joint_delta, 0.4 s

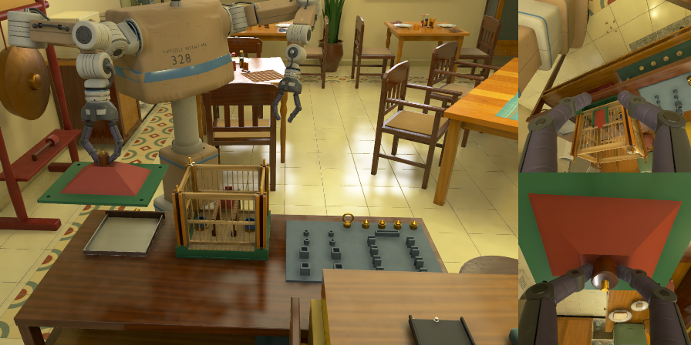R joints 143 70 -139 110 -85 3 83, 337 -520 352, 14 -16 -98, 76 65 0, 22, tips 0 -20 145, 0 19 146. L joints 107 46 -122 121 -45 2 -3, 352 197 267, 9 -36 -93, 97 25 0, 30, tips 0 24 146, 0 -23 146. Torso joints 734. Base. Camera 1355 -991 854, -61 64 -47, 73 69 -1

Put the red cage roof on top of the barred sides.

R398318560530584552702485t500529484i500457473 L498499499500501497499499i500501500 T502 B500500500
